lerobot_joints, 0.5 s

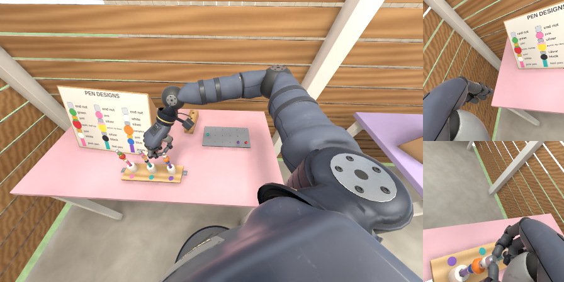R joints 86 40 -95 103 109 -54 -42, 463 -55 159, 0 -1 -100, -12 99 -1, 1, tips 17 35 105, 18 58 107, 7 43 69, -9 40 61, -21 40 55. L joints 103 75 -60 115 88 -99 38, 445 353 442, 0 0 -100, -100 0 0, 96, tips 15 12 123, 21 -106 124, 4 -106 125, -13 -107 122, -28 -104 102. Torso joints 713. Base. Head -34 52. Camera 113 -43 617, 51 -35 -79, -56 -83 0
{"right_j1.pos": 86.2, "right_j2.pos": 40.0, "right_j3.pos": -95.2, "right_j4.pos": 103.1, "right_j5.pos": 109.4, "right_j6.pos": -53.9, "right_j7.pos": -42.3, "right_grip.pos": 1, "right_thumb_x.pos": 17.3, "right_thumb_y.pos": 34.7, "right_thumb_z.pos": 105.1, "right_index_x.pos": 18.5, "right_index_y.pos": 57.8, "right_index_z.pos": 106.9, "right_middle_x.pos": 6.7, "right_middle_y.pos": 43.4, "right_middle_z.pos": 68.8, "right_ring_x.pos": -9.5, "right_ring_y.pos": 40.0, "right_ring_z.pos": 61.1, "right_little_x.pos": -21.1, "right_little_y.pos": 39.8, "right_little_z.pos": 55.5, "left_j1.pos": 103.3, "left_j2.pos": 75.4, "left_j3.pos": -59.9, "left_j4.pos": 114.7, "left_j5.pos": 87.7, "left_j6.pos": -98.9, "left_j7.pos": 37.7, "left_grip.pos": 100, "left_thumb_x.pos": 15.1, "left_thumb_y.pos": 12.0, "left_thumb_z.pos": 123.1, "left_index_x.pos": 21.1, "left_index_y.pos": -105.7, "left_index_z.pos": 124.2, "left_middle_x.pos": 4.0, "left_middle_y.pos": -106.2, "left_middle_z.pos": 125.3, "left_ring_x.pos": -12.5, "left_ring_y.pos": -106.9, "left_ring_z.pos": 121.5, "left_little_x.pos": -28.1, "left_little_y.pos": -104.4, "left_little_z.pos": 102.2, "t1.pos": 712.7, "forward.pos": 0.0, "left.pos": 0.0, "turn_left.pos": 0.0, "pan.pos": -34.1, "tilt.pos": 51.8}

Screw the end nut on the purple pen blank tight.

{"right_j1.pos": 90.8, "right_j2.pos": 44.3, "right_j3.pos": -102.0, "right_j4.pos": 120.1, "right_j5.pos": 66.2, "right_j6.pos": -46.9, "right_j7.pos": 31.5, "right_grip.pos": 0, "right_thumb_x.pos": 18.3, "right_thumb_y.pos": 42.6, "right_thumb_z.pos": 102.1, "right_index_x.pos": 19.5, "right_index_y.pos": 48.8, "right_index_z.pos": 103.8, "right_middle_x.pos": 6.8, "right_middle_y.pos": 43.4, "right_middle_z.pos": 63.9, "right_ring_x.pos": -9.4, "right_ring_y.pos": 41.1, "right_ring_z.pos": 57.5, "right_little_x.pos": -21.3, "right_little_y.pos": 41.1, "right_little_z.pos": 52.2, "left_j1.pos": 103.3, "left_j2.pos": 75.4, "left_j3.pos": -59.9, "left_j4.pos": 114.8, "left_j5.pos": 87.7, "left_j6.pos": -98.9, "left_j7.pos": 37.7, "left_grip.pos": 100, "left_thumb_x.pos": 15.1, "left_thumb_y.pos": 12.0, "left_thumb_z.pos": 123.1, "left_index_x.pos": 21.1, "left_index_y.pos": -105.7, "left_index_z.pos": 124.2, "left_middle_x.pos": 4.0, "left_middle_y.pos": -106.2, "left_middle_z.pos": 125.3, "left_ring_x.pos": -12.5, "left_ring_y.pos": -106.9, "left_ring_z.pos": 121.5, "left_little_x.pos": -28.1, "left_little_y.pos": -104.4, "left_little_z.pos": 102.2, "t1.pos": 712.8, "forward.pos": 0.0, "left.pos": 0.0, "turn_left.pos": 0.0, "pan.pos": -34.1, "tilt.pos": 51.8}
